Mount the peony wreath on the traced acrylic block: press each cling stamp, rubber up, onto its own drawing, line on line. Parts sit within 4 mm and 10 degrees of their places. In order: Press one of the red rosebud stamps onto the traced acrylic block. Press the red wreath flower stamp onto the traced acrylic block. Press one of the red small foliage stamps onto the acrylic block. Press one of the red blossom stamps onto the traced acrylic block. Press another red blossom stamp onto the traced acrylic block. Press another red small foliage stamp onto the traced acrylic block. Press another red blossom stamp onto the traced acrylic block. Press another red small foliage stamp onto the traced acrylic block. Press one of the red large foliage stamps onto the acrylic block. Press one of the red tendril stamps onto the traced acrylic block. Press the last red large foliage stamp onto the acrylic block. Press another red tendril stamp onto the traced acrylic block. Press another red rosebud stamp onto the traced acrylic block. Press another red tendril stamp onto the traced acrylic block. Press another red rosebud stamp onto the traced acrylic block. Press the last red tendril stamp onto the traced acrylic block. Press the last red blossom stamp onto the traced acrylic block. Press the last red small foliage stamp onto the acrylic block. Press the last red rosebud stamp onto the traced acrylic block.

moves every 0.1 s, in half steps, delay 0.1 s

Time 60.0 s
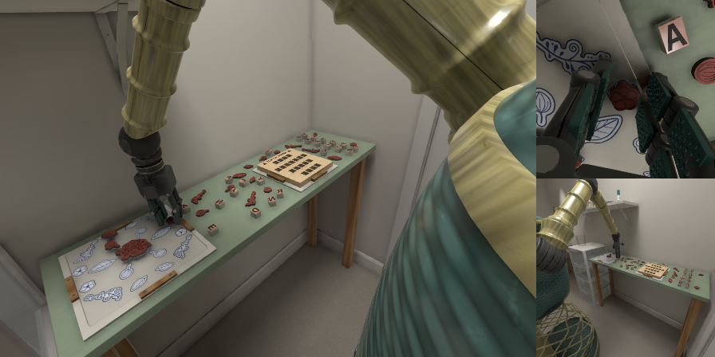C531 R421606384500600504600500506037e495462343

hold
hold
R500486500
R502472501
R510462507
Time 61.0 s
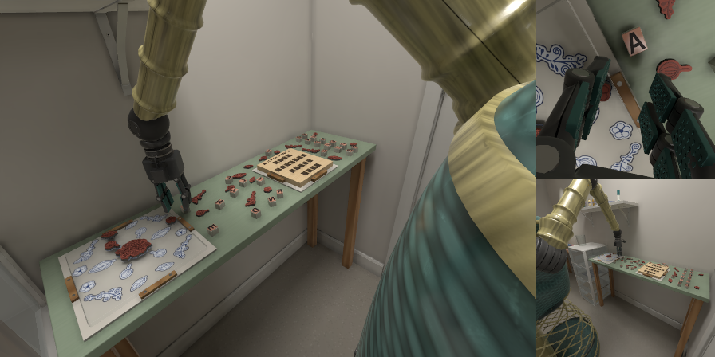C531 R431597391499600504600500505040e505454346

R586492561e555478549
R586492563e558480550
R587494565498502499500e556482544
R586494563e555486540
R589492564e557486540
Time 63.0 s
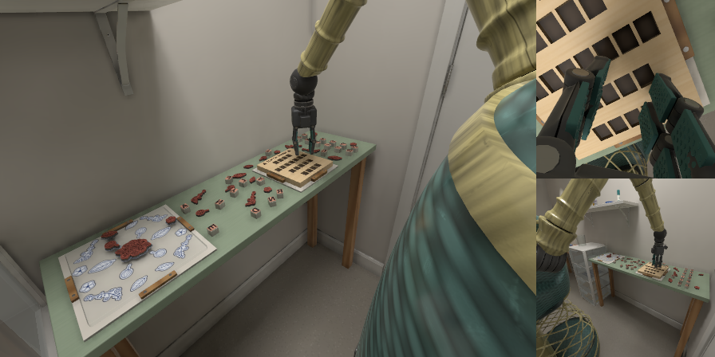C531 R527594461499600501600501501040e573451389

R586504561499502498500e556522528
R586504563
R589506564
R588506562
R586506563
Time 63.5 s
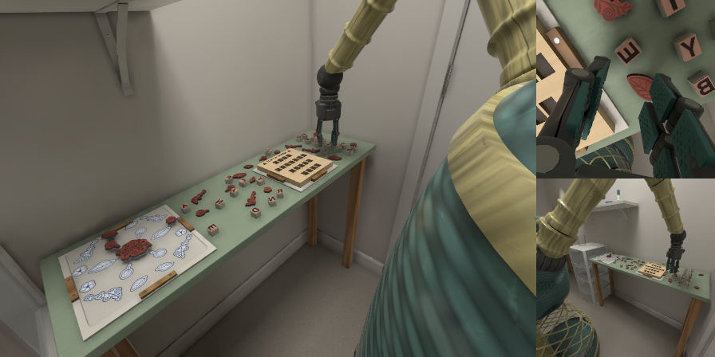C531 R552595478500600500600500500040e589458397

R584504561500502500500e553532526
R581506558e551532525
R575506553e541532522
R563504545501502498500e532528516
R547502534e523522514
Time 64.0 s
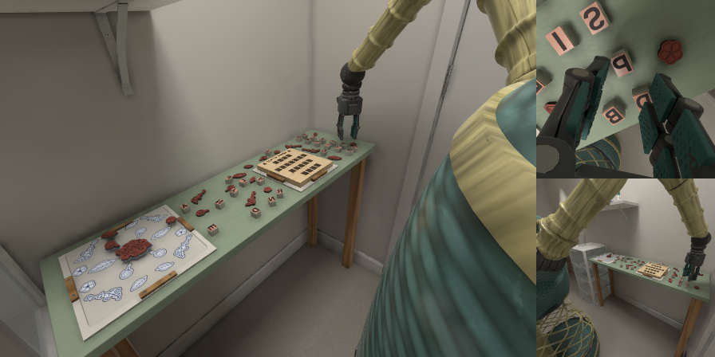C531 R574597494499600500600501499040e602467404

R531500522
R518500512
R507498504
hold
hold
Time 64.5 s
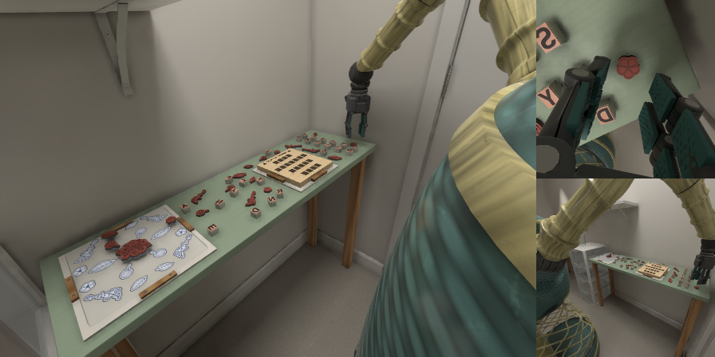C531 R581598499500600500600500498040e605469405

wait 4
R498498499
hold
hold
hold
R501514496
R502530493500498500500
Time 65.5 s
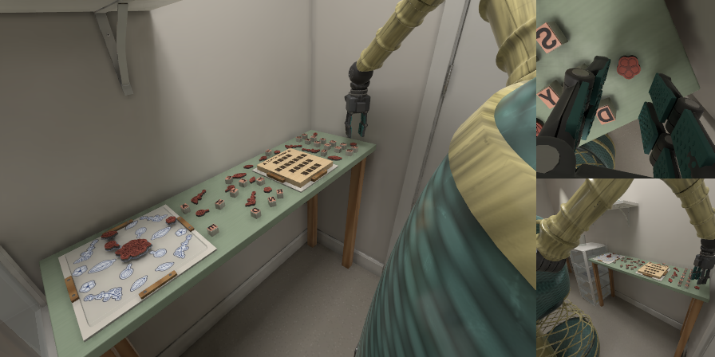C531 R580599499500600500600500498040e604470405

R503540495
R503540497
R501532496
R499520498
R498512499
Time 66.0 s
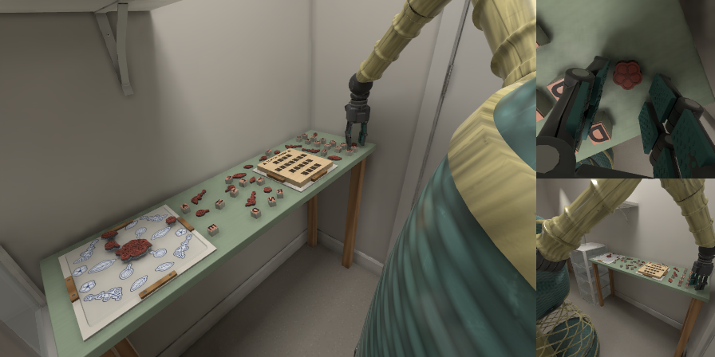C531 R581608498500600500600500499040e604474409

R499506498
R499502498
R499498498500500500460
hold
hold
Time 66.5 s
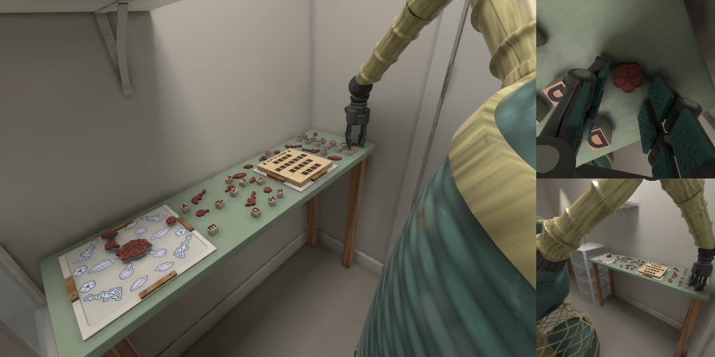C531 R581609498500600500600500499026e604475409

hold
hold
hold
R499486498
R498470499
R497456497
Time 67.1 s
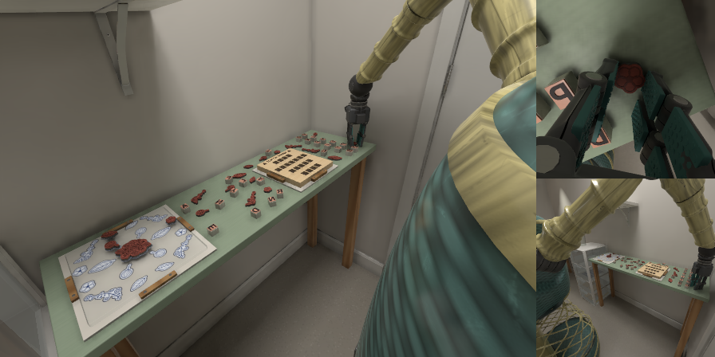C531 R581606498500600500600500499025e604473408

R492450494
R478456481
R462468469500498500500e490470478
R444480456e479470479
R432490442498498501500
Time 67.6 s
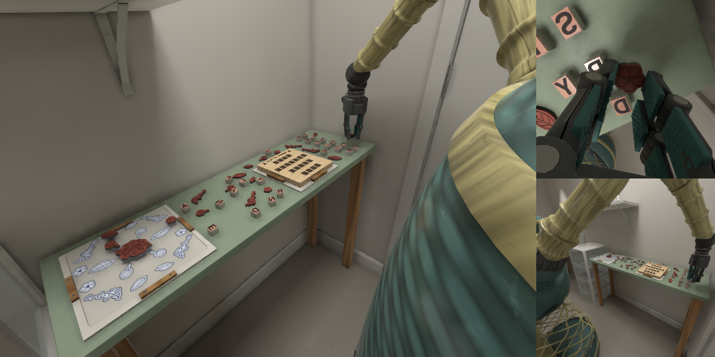C531 R573597492500600500600500500025e601465402

R421492435
R416492432498498501500
R414492431
R413492429498498501500e453472474
R413494429e455474473
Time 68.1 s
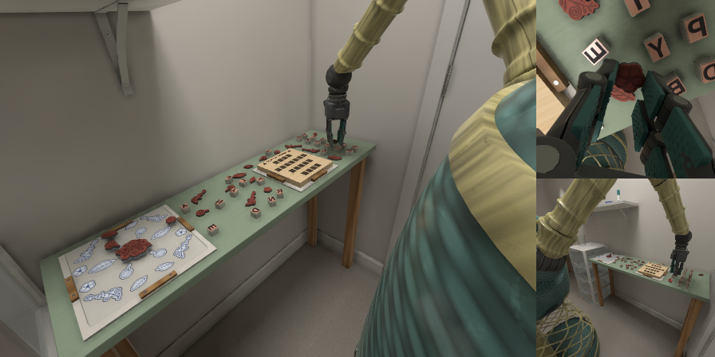C531 R550595473500600500600500502025e587455395

R414494431498498501500e451476474
R414494431e449476473
R413494429498498501500
R415494428
R414494431498498501500
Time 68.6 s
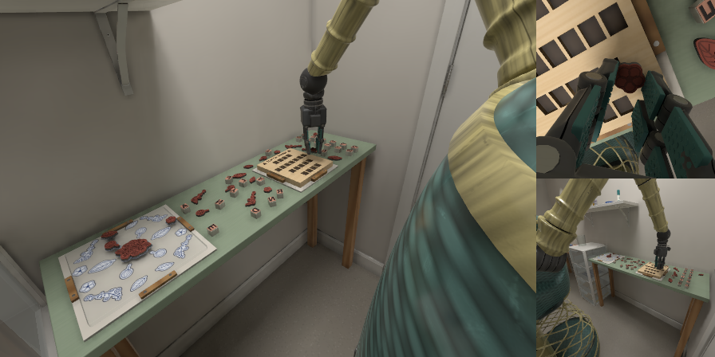C531 R527594454500600499600500503025e571449386

R414496431
R414498431499498502500
R414498431e453490472
R416496430500498500500e450492471
R416496430500496500500e447492467
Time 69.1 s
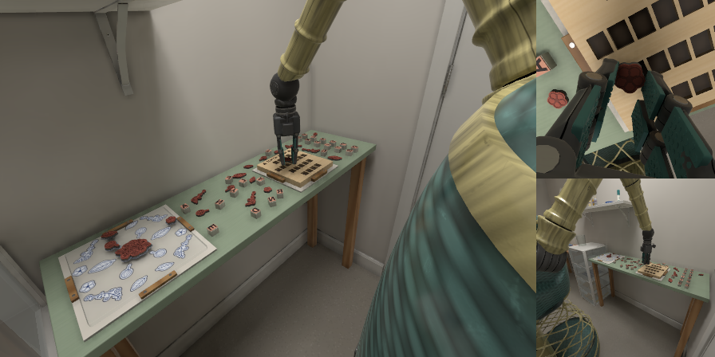C531 R503593435501600499600499505025e555445377

R414496431
R414498431498498501500
R414500431
R414500431
R416500430499498502500
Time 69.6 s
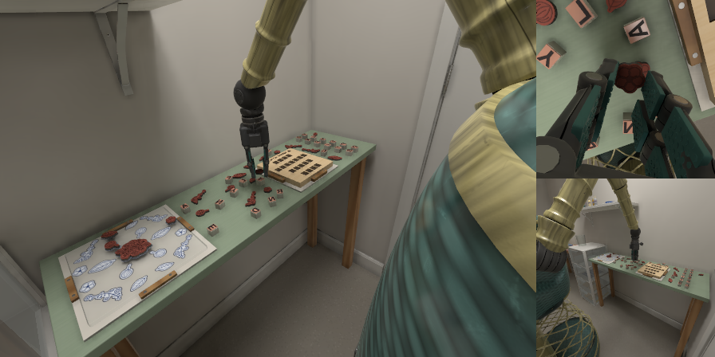C531 R479593416501600498600499507025e537444367

R416500430
R414500433498498501500e454508469
R414500433498498501500
R416502430
R416502430499498502500
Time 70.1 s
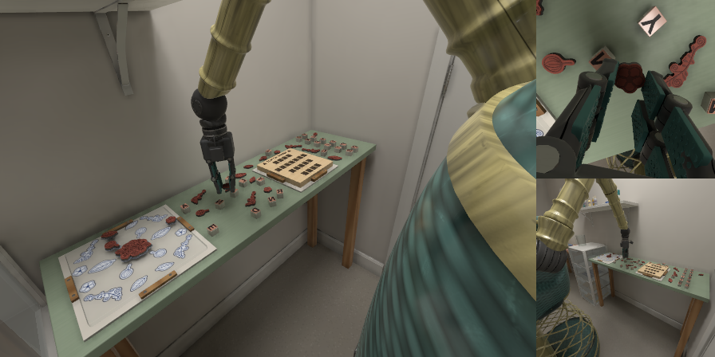C531 R456593398501600498600499509025e522447356

R416502430
R414502431498498501500
R414504431
R414504431500498500500
R416504430501496502500e453522466
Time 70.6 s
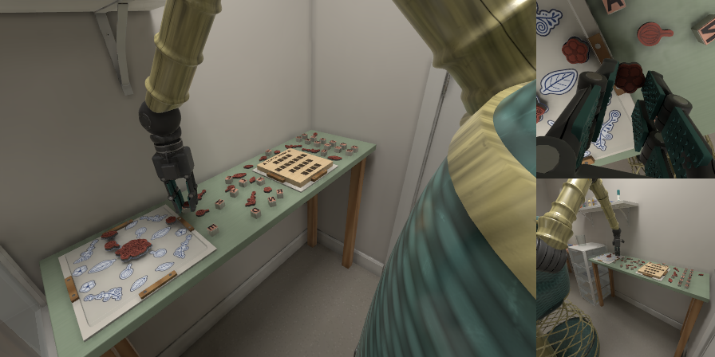C531 R432594378501600497599499511025e507452344

R416504430
R416506432499498502500e460528482
R414506431498498501500e464532498
R414506433e468536513
R416506432498498501500e469542521
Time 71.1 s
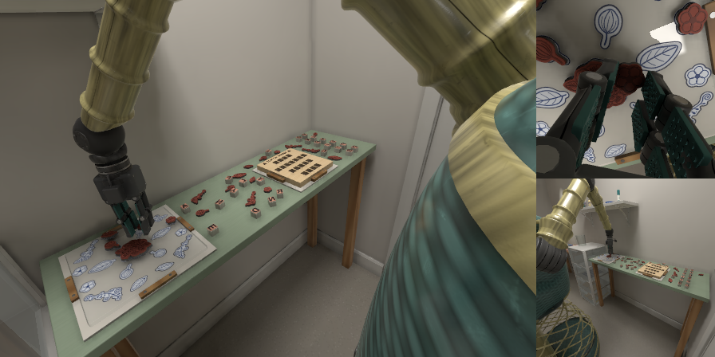C531 R408596360501600497599499513025e496460340

R416506430e466546520
R421504435499498502500e466544514
R427504442e467546516
R441504452e473542514
R454504463e478538517
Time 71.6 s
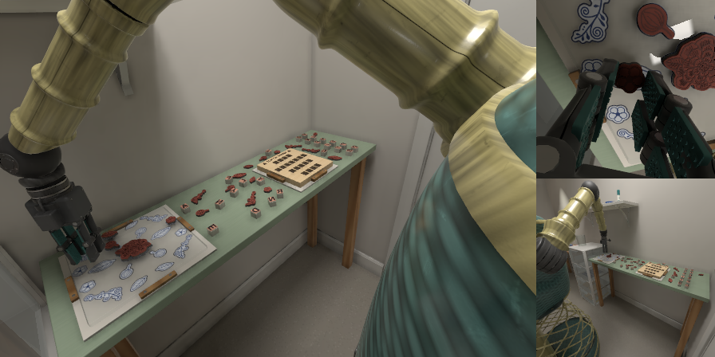C531 R388597343501600496599500514025e486473344

R468502474498498501500e487526512
R481500485e490514501
R491500492e495504497
Re499500498
hold
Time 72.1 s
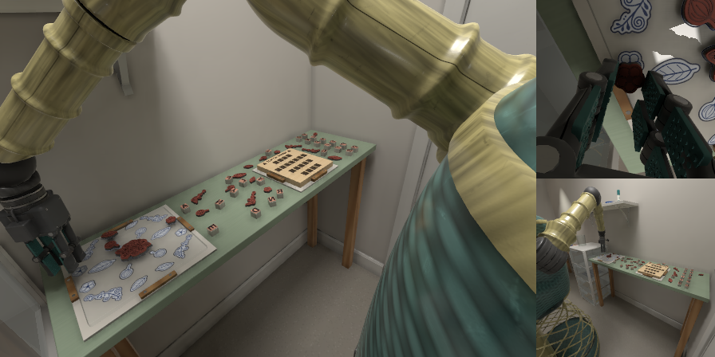C531 R383597339501600496599500515025e484477345

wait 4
R502502501
hold
R500500500
hold
hold
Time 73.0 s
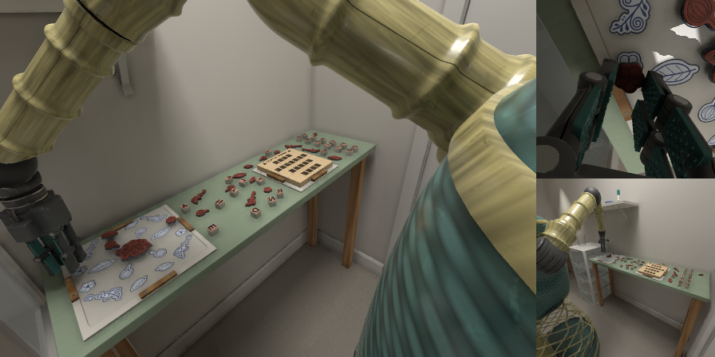C531 R383598339501600496599500515025e484477345

R500512500500502500500
R500524500500504500500e494516514
R498530501500504500500e494522523
R498526501e495520520
R500518500501502502500e497514511
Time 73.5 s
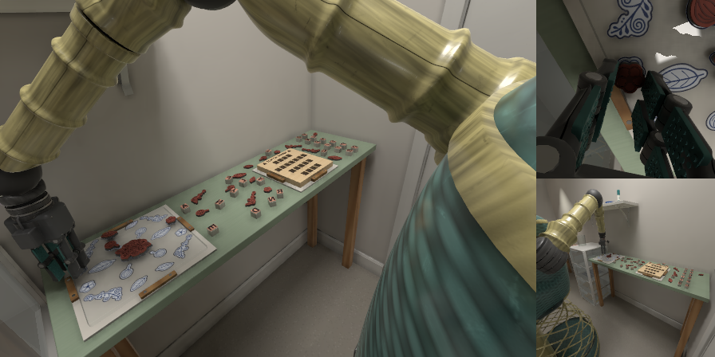C531 R382603339501600495599500513025e482481348

R502514499e497508505
R502512499500500500500
R500510500
R500506500
R500504500500500500511
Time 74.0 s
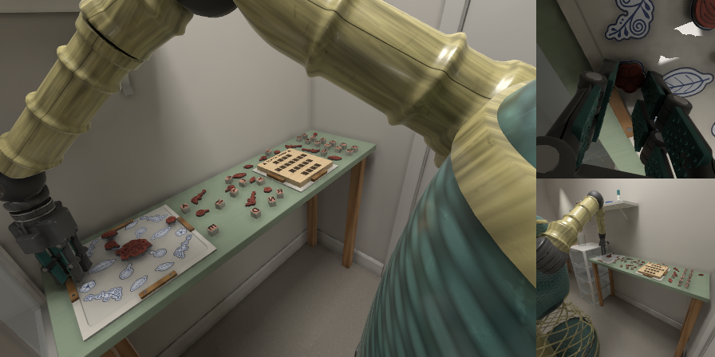C531 R383605339500600496599500512025e482482349

R500502500
hold
hold
hold
hold
R500486500
